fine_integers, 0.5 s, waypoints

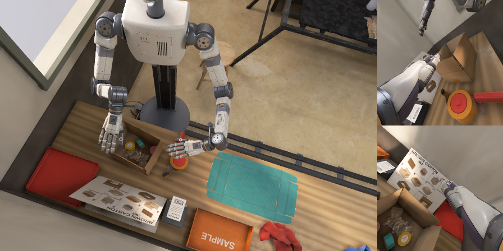R 530 -131 1128, 17 -2 -98, 98 -13 18, 28, tips 56 104 74, 27 144 97, 4 150 106, -18 145 98, -40 123 85. L 523 191 991, 10 -41 -91, -21 88 -42, 30, tips 56 -104 74, 27 -144 97, 5 -153 102, -18 -145 97, -40 -123 85. Base. Camera 892 178 2241, -38 2 -92, -10 99 6
53022,-13057,112807,22632,19758,1776,2827,5600,10364,7400,2711,14373,9665,411,15010,10625,-1773,14472,9751,-3984,12275,8505,52308,19069,99117,-3536,29989,-6666,2968,5566,-10367,7424,2683,-14351,9691,457,-15321,10172,-1757,-14496,9721,-3979,-12316,8526,0,0,0

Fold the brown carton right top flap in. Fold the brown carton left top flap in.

53011,-13025,112849,22589,19780,1771,2805,5597,10366,7402,2724,14322,9706,412,15304,10232,-1732,14421,9780,-4029,12331,8535,52332,19083,99093,-3546,29980,-6680,3011,5553,-10368,7430,2681,-14283,9753,480,-15382,10163,-1763,-14446,9798,-3952,-12239,8609,1538,7364,-2982
